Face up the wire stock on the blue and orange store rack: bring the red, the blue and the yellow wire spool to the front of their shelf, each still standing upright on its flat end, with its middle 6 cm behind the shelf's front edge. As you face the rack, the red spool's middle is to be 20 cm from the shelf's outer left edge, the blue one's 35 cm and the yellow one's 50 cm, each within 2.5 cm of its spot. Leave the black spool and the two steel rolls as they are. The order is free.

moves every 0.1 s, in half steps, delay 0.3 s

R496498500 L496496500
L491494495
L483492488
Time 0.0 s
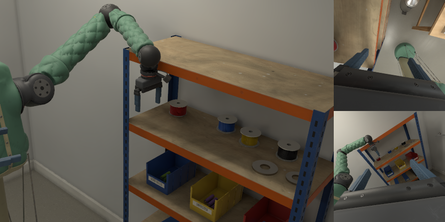C526 R395652502580507559556527421110e281747439 L487677629500600500434500425110e433609743

L470478477498500498500
L457458470498500496500
L446432467495500494500
L443410472493500493500
L442398482491500491500
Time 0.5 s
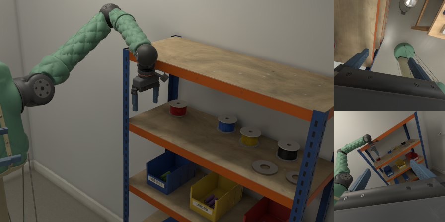C526 R395652502580507559556527421110e281747439 L484675625501600499434500425110e434609742

L443394494491500491500
L444392508491500489500
L448396519489500489500e446490523
L447398529487500487500
L448404539487500487500
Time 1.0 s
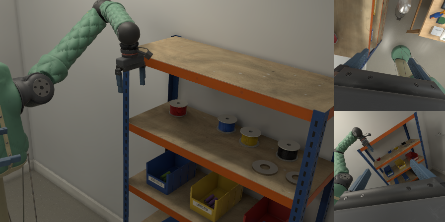C526 R395652502580507559556527421110e281747439 L470651620508599493435500424110e426603743

L449412549486500485500e424518542
L452420559486500483500e418528544
L454432563486502483500e428544545
L460444566486502483500
L467454570486500485500
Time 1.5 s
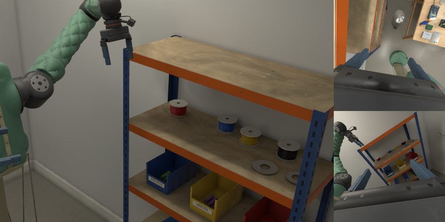C526 R395652502580507559556527421110e281747439 L457627630520596482435500424110e408606754

L473464571486500485500
L475470573488500485500
L477476575488502485500
L482482578488502485500
L486486584486502485500
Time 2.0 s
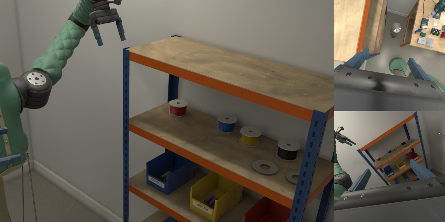C526 R395652502580507559556527421110e281747439 L449615648534589469434499425110e391624766

L493492589488502485500
L502496598488502485500
L512502605488502485500
L522510604489502487500
L533516605491504489500
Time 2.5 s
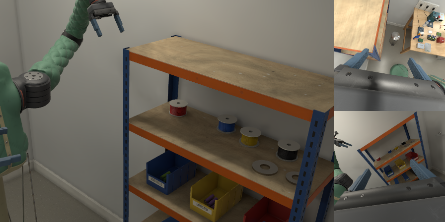C526 R395652502580507559556527421110e281747439 L446612669544580459432500427110e378649774

L542520600493504493500
L550524596495504494500
L555530593495504494500
L559534589498504496500
L562542582500504498500
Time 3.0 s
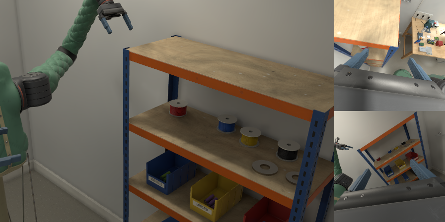C526 R395652502580507559556527421110e281747440 L455616696550571450429499429110e369673776

L564550576502504500500
L561562566504504502500
L556574557506506503500
L548590541509506507500e502524496
L539600524511506507500
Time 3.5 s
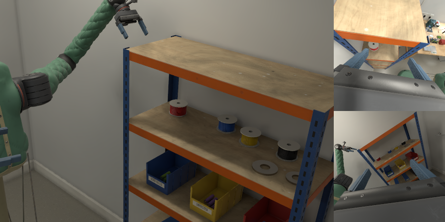C526 R395652502580507559556527421110e281747440 L471628718548569446426499433110e367685775

L533608509513506509500
L526610495513504509500
L522610482511504507500e490518497
L521606470509504505500e496522496
L526602459506504503500e506522495
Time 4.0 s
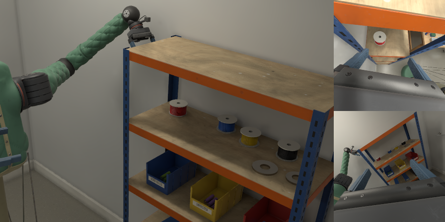C526 R395652502580507559556527421110e281747440 L483654726540576449422500438110e366691774

L531594449
L538586438500502498500
L543572431496500496500e532520495
L550562421491498495500e536508498
L556550414489496491500e540496500
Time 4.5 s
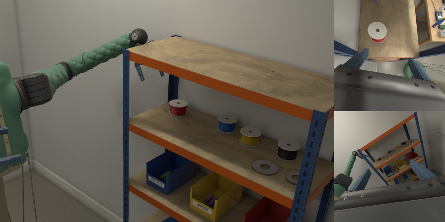C526 R395652502580507559556527421110e281747440 L491681716536580452420500440110e364696773

L556536412489494489500e548498497
L552524412487492489500e552506495
L546512419489490491500e554504495
L536502434491490493500e548498495
L523494451495492494500e540494496
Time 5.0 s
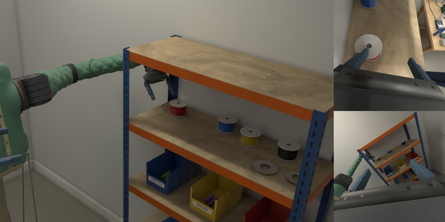C526 R395652502580507559556527421110e281747439 L506696695542573447422500438110e373698772

L513494467498494496500
L504494481498496498500
L499494492
hold
L496496500500498500500
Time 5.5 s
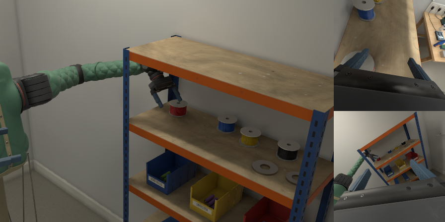C526 R395652502580507559556527421110e281747439 L514697681549569446426500432110e382698771

hold
hold
L509496489
L522496478
L541498464e560484494
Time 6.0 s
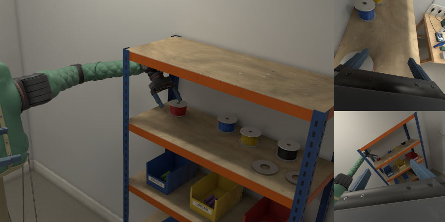C526 R395652502580507559556527421110e281747439 L514697681550568447427500432110e383698771

L556498454500496500500e579478488
L571496443500490500500e595470485
L576498440500486500500e599464480
L584496437500482500500e608456473
L586496439502480500500e607456469
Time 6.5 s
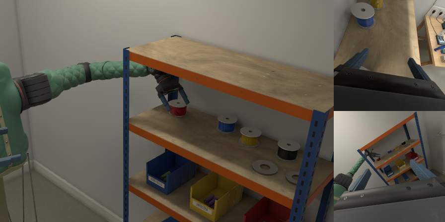C526 R395652502580507559556527421110e281747439 L524697673551568447428500430110e394694770

L589498441502478500500e611460461
L589498447502476500500
L591498447500474500500
L591498449500476500500
L594498450500476500500
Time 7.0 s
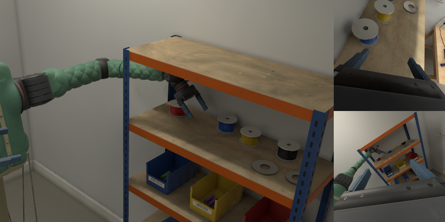C526 R395652502580507559556527421110e281747439 L547697657558569457441500419110e419685764

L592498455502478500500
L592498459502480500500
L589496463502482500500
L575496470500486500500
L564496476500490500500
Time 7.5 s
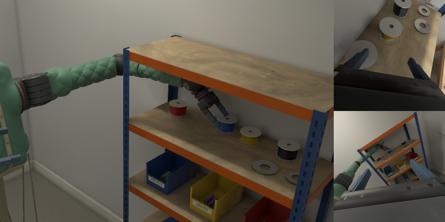C526 R395652502580507559556527421110e281747439 L572698645565570470458500409110e444673751

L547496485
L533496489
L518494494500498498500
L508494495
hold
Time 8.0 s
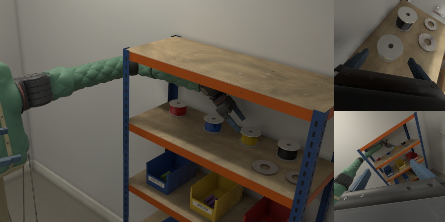C526 R395652502580507559556527421110e280747439 L590699638566571476467500406110e460667738

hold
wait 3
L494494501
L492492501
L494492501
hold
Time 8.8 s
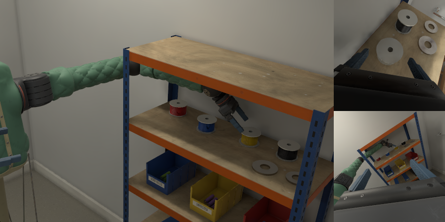C526 R395652502580507559556527421110e280747439 L592699637567570477467500405110e462667736

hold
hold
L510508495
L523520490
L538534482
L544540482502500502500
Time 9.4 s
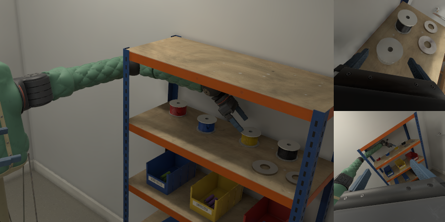C526 R395652502580507559556527421110e280747439 L592698637567570477467500405110e462667736

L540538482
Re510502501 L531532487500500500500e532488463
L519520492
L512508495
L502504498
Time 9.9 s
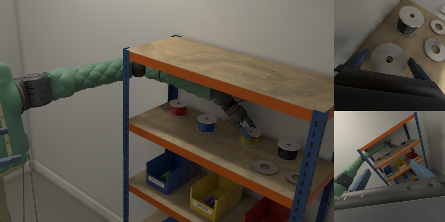C526 R396652502580507559556527421110e281747439 L603709633566571477467500406110e469666729

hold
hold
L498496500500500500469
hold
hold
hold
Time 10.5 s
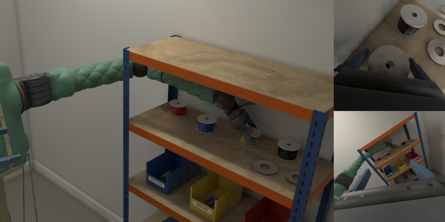C526 R395652502580507559556527421110e281747439 L605712632567571477467500406110e471665726

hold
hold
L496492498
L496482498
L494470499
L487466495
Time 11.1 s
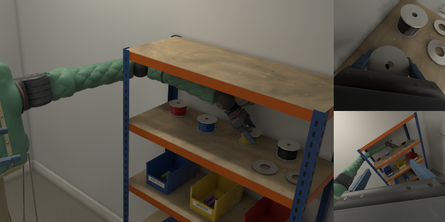C526 R395652502580507559556527421110e281747439 L606712632566571477467500406089e471665726

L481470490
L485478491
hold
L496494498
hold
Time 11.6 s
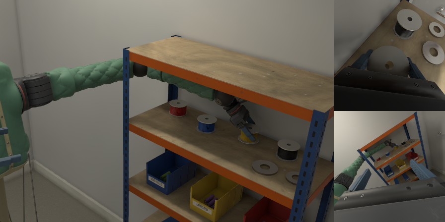C526 R395652502580507559556527421110e281747439 L604706631567571477467500406089e471664727

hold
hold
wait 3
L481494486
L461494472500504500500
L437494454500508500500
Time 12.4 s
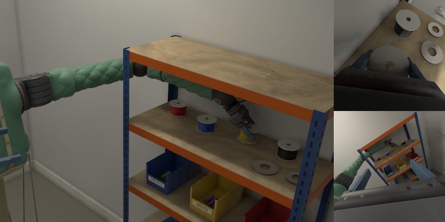C526 R395652502580507559556527421110e281747439 L604706631567571477467500406089e470664727

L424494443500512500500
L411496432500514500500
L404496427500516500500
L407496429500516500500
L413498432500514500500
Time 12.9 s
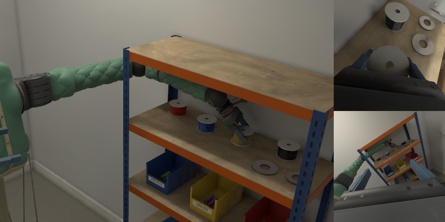C526 R395652502580507559556527421110e281747439 L593706622566571474463500407089e469665729

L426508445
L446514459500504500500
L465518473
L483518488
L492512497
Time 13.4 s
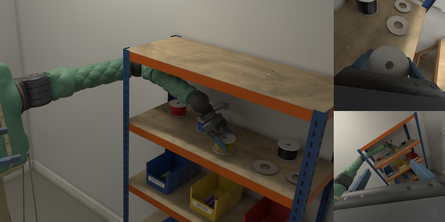C526 R395652502580507559556527421110e281747439 L572707605562571467453500412089e468666730

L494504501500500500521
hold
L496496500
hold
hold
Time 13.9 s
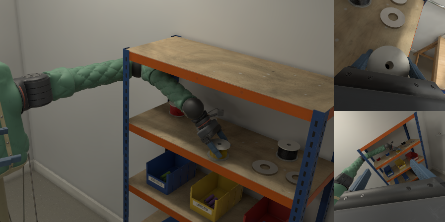C526 R395652502580507559556527421110e281747439 L567712601562571466452500412089e468666729

hold
hold
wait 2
L494480501
L492462503
L491444507
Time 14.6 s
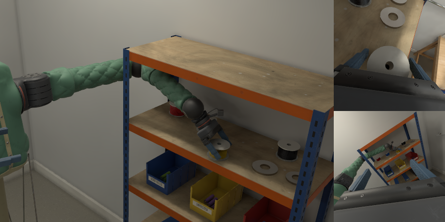C526 R395652502580507559556527421110e281747439 L567712601562571466452500412110e469666729

L487438515
L483446532
L479464548500498500500
L473482573500494500500
L469492590500492500500
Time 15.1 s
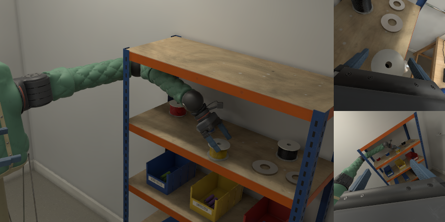C526 R395652502580507559556527421110e281747439 L566702603562571466452500412110e467666731

Re506502501 L466498604500488500500e439528556
L465498608500486500500e433536557
L461498612500486500500
L461502616500486500500
L464500606500486500500
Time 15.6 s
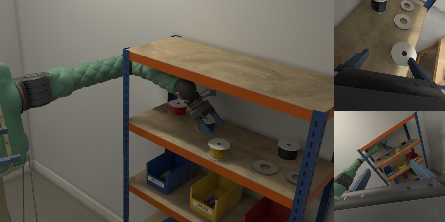C526 R395652502580507559556527421110e281747439 L560698622564571470457500410110e454669743

L466498598500488500500e434528539
L471498587500490500500e441526532
L475498573500494500500e450520525
L479498556e462514518
L484496542
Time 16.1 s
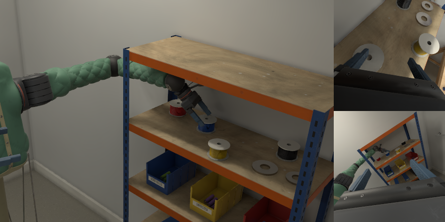C526 R395652502580507559556527421110e281747440 L551699650567571477468500405110e433679758

L490496523
L493498511
L496496502
hold
hold
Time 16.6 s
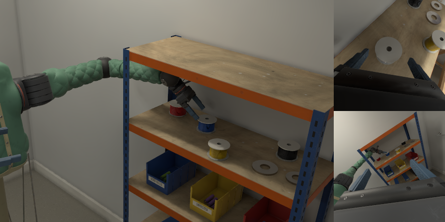C526 R395652502580507559556527421110e281748439 L546699664567571479470500404110e421683763

hold
L510506495500498500500
L525520489
L541532486
L545536485
